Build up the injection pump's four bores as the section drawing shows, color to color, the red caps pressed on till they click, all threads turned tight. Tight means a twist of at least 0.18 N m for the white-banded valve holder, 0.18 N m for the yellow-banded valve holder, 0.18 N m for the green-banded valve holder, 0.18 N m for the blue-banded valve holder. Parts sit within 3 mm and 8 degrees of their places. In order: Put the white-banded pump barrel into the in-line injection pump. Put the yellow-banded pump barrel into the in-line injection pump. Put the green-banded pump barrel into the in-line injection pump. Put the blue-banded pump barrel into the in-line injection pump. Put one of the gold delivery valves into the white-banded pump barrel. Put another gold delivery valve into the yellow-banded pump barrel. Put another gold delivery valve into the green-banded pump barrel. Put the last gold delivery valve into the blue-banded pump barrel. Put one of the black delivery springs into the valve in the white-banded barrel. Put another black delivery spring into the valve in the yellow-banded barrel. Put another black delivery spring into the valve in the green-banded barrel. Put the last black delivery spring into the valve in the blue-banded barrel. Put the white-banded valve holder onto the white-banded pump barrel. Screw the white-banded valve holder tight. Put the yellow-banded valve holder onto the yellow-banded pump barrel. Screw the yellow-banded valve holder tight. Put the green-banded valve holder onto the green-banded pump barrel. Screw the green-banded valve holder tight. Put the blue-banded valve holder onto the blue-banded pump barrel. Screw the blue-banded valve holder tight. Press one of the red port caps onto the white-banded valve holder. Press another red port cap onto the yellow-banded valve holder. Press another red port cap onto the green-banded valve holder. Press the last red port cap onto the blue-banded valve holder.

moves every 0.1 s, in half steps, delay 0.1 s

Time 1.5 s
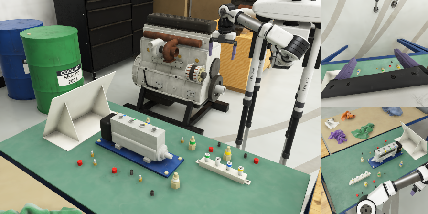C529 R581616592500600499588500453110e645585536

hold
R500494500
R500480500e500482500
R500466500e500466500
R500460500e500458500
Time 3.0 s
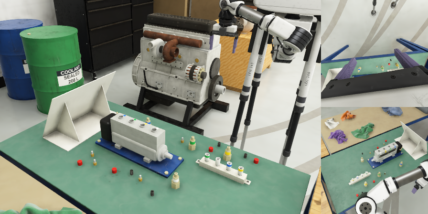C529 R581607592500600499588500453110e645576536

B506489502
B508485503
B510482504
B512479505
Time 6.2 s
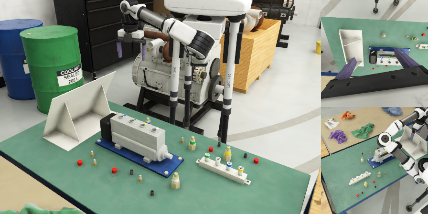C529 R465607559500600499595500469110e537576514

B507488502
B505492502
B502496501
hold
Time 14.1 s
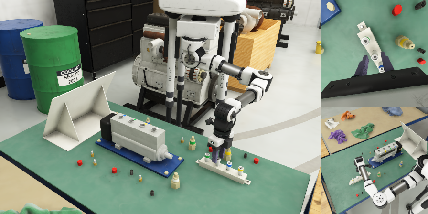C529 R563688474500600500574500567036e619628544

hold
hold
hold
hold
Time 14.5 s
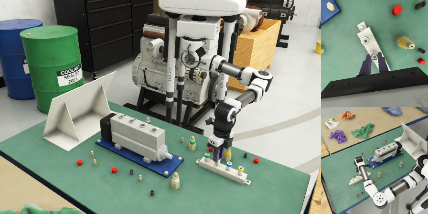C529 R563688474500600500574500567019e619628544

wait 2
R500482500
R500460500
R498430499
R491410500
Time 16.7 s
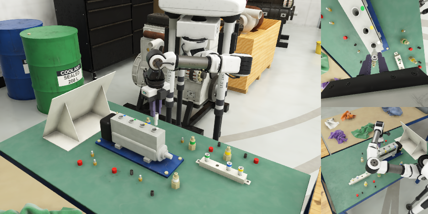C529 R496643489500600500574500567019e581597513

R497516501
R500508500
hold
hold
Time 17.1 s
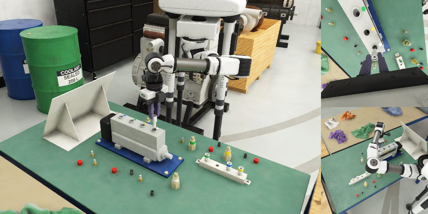C529 R496645489500600500574500567019e581598513

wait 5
R498506504
R497514507
R497526505
R499532502
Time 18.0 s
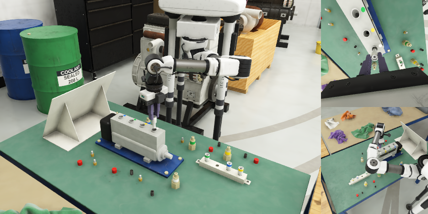C529 R495648490500600500574500567019e581599513

R500534500
R500532500
R500526500
R500524500
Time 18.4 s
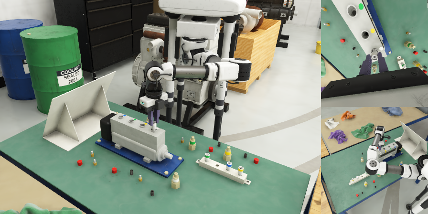C529 R495655490500600500574500567019e581603512

R500522500
R500518500
R500514500
R500510500
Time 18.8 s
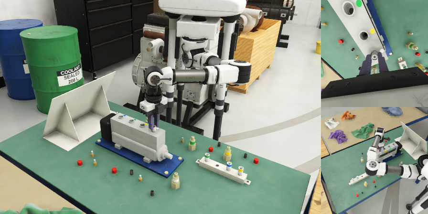C529 R495659490500600500574500567019e582605512

R500506500
R500504500
hold
hold
R500502500500500500516
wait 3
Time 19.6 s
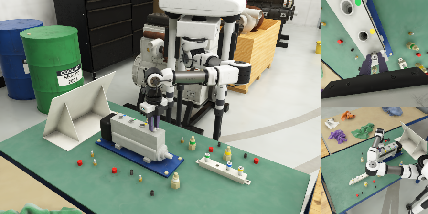C529 R495660490500600500574500567019e582605512

hold
hold
hold
hold
R500480500
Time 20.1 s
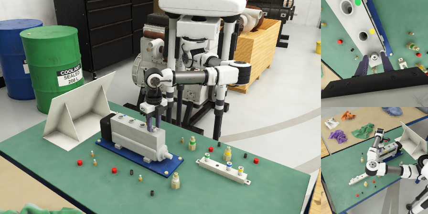C529 R495660490500600500574500567035e582605512

R505462498
R531458490
R558468478
R581492471
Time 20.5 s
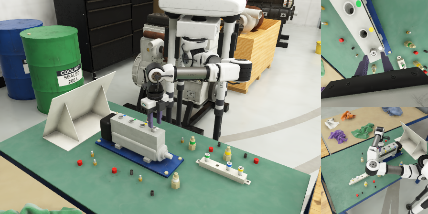C529 R500653488500600500574500567035e587602515

R595516467
R600528465
R600530465
R602528465
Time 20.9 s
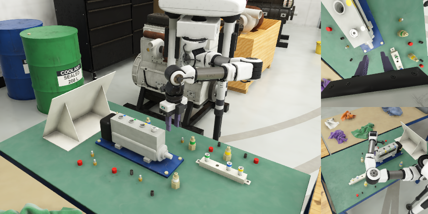C529 R520656481500600500574500567035e601606524

R600528465
R600528465
R600528465e540522538
R600528465e534520536
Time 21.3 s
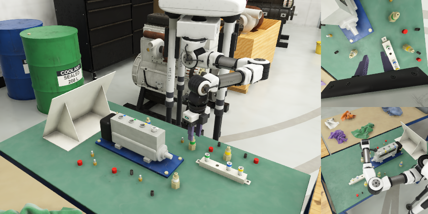C529 R542662474500600500574500567035e611610533

R600528465e531518534
R600528465e527514532
R600528465e522514528
R599528466e517518521
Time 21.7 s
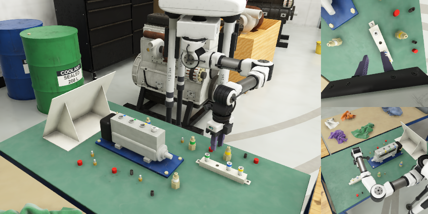C529 R564669467500600500574500567035e617614540

R595530467
R575538475
R550542483
R524538491
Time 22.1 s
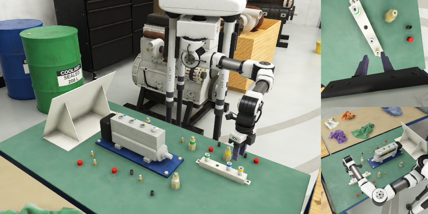C529 R583676461499600501574500567035e619618542

R505530498
R500518500498500499500
R500508500
hold
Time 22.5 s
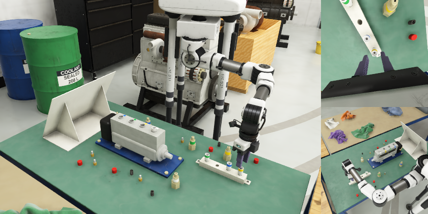C529 R585681460500600500574500567035e619620543

hold
hold
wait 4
R498512499
R497526501
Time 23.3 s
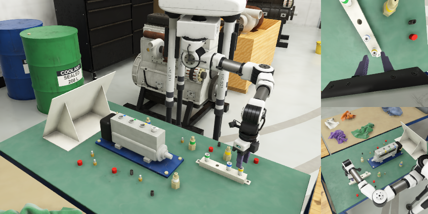C529 R584682460500600500574500567035e619620543

R497528501
R500522500
R500512500
R500506500
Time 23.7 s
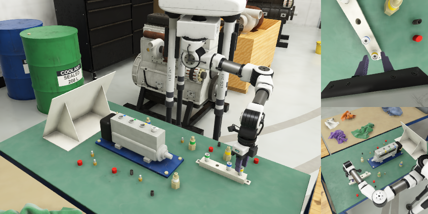C529 R584687460500600500574500567035e619623543

hold
hold
R500500500500500500465
hold
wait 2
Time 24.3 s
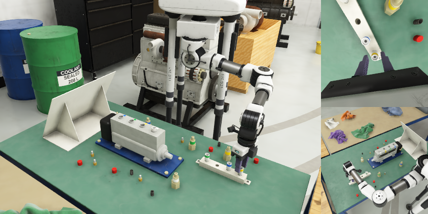C529 R584688460500600500574500567035e619623543

hold
hold
hold
hold
R500480500
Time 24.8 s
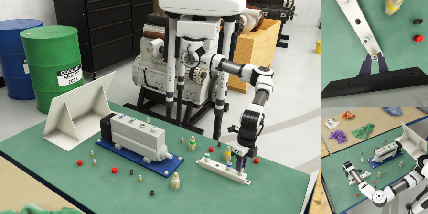C529 R584688460500600500574500567019e619623543

R500456500
R498426499
R489408504
R459418517
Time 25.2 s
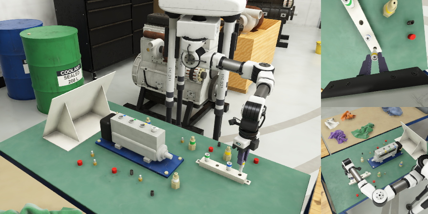C529 R583673460500600500574500567019e619615543

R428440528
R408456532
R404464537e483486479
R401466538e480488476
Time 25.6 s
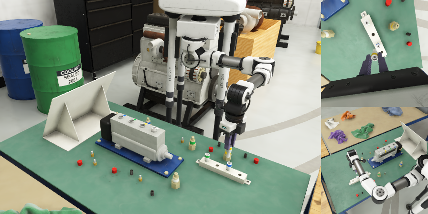C529 R565662467500600499574500567019e617610540

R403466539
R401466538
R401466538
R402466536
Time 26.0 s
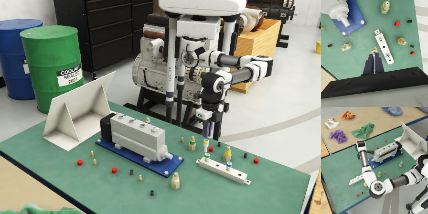C529 R543655475500600499574500567000e611605533

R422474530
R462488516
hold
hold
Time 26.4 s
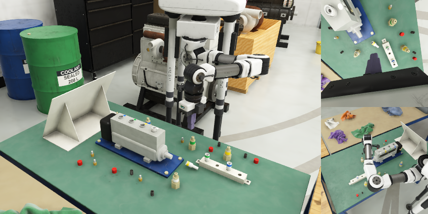C529 R533652479500600500574500567000e606603529

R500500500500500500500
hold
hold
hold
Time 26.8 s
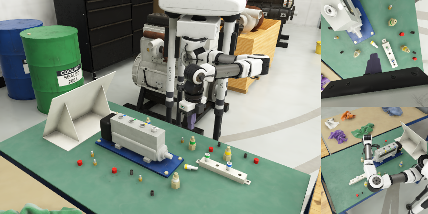C529 R533652479500600500574500567000e606603529

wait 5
R499516497500494500538
R499534497500484500500
R498556495500476500500
R499572493500468500500
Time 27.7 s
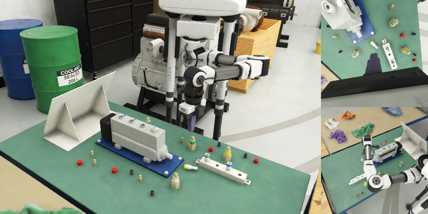C529 R533657479500600500569500573000e606606529

R500580491500464500500
R500582491500464500500
R498580490500466500500
R500578491500466500500
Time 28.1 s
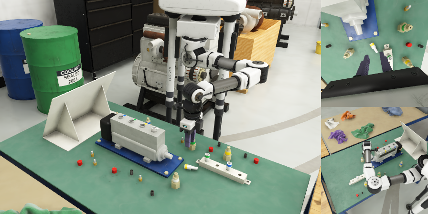C529 R533674477500600500547500588038e606614527

R499568493500470500500
R498556495500476500500
R499538497499484502500
R501524498499488502500
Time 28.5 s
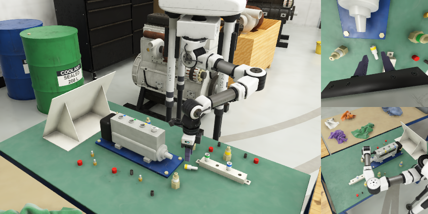C529 R532688475500600501528499596038e605620526

R501514498
hold
hold
R500500500
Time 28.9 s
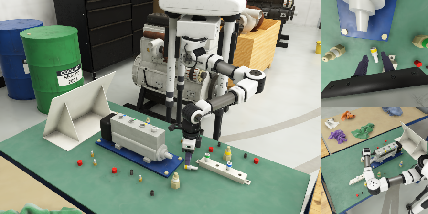C529 R532691475500600500524500597038e605621527

hold
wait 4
R500512500
R500526500499498497500
R499536497
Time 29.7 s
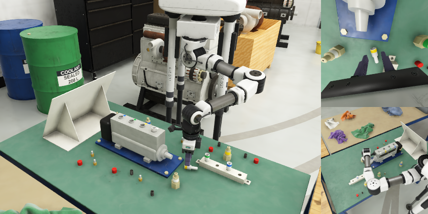C529 R532693475500600500524500597038e604622526

R499538497500500500500e497528501
R500530500e497524501
R500520500
R500512500
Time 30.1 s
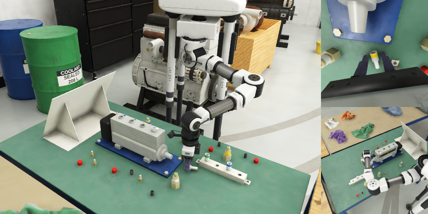C529 R532700474500600500524500597038e603626526

hold
hold
R500500500500500500462
hold
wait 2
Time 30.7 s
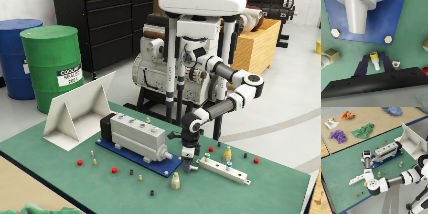C529 R532701474500600500524500597038e603627526

hold
hold
hold
hold
R501484498
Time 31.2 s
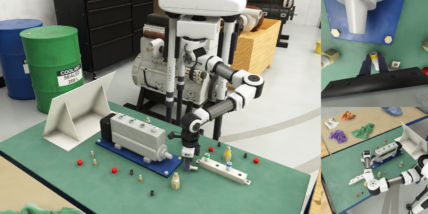C529 R532701474500600500524500597019e603627526

R503468493
R513466471
R524472447
R531484433
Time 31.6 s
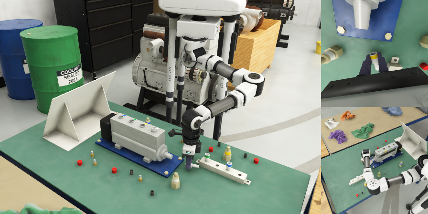C529 R534695470500600500524500597019e603623525

R532496427
R529506432
R526514444
R517520464
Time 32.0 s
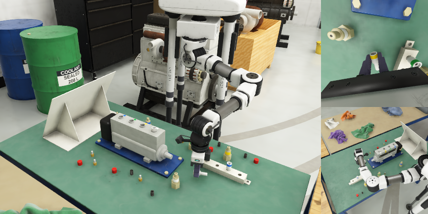C529 R541694455500600501524499597019e598623522

R508524484
R503518495
R501510498
hold
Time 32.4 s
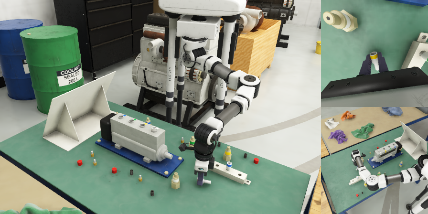C529 R543699452500600500524500597019e597625521

hold
hold
R500502500
R499504502
R499508502
